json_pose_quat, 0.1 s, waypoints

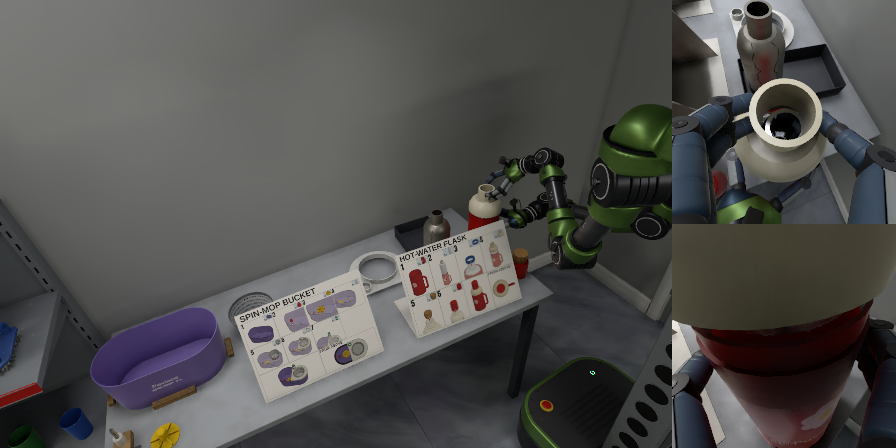R 616 67 152, 72 65 -24, 67 -74 0, 111, tips 0 -64 146, 12 64 147, -12 64 147. L 617 68 296, 38 65 -66, 87 -50 0, 49, tips 0 35 145, 12 -32 146, -12 -32 146. Base. Camera -336 1094 1205, 74 -31 -60, -47 -87 -14
{"right": {"position": [0.616, 0.067, 0.152], "rotation": [0.221, -0.734, -0.286, -0.575], "gripper": 0.111, "thumb": [0.000, -0.064, 0.146], "index": [0.012, 0.064, 0.147], "middle": [-0.012, 0.064, 0.147]}, "left": {"position": [0.617, 0.068, 0.296], "rotation": [0.206, -0.789, -0.456, -0.357], "gripper": 0.049, "thumb": [0.000, 0.035, 0.145], "index": [0.012, -0.032, 0.146], "middle": [-0.012, -0.032, 0.146]}, "base": [0.000, 0.000, 0.000]}

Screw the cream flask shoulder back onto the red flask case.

{"right": {"position": [0.616, 0.066, 0.152], "rotation": [0.220, -0.735, -0.285, -0.574], "gripper": 0.093, "thumb": [0.000, -0.024, 0.146], "index": [0.012, 0.031, 0.149], "middle": [-0.012, 0.031, 0.148]}, "left": {"position": [0.617, 0.068, 0.297], "gripper": 0.035, "thumb": [0.000, -0.001, 0.132], "index": [0.012, -0.005, 0.138], "middle": [-0.012, -0.006, 0.138]}}
